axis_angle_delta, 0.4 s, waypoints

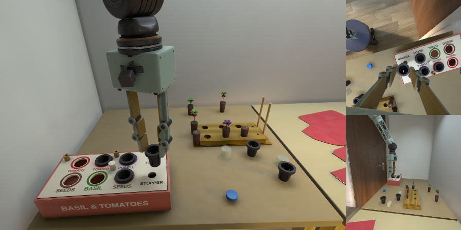R 665 -511 180, -2 1 -100, 91 -40 -2, 48. Base. Camera 606 -108 487, 1 -88 -48, -100 1 -4

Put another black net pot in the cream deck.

position: 13.7 1.0 1.7; rotation: -0.05 -0.12 -0.99 5.7; gripper: 4.4
base: 0.0 0.0 0.0
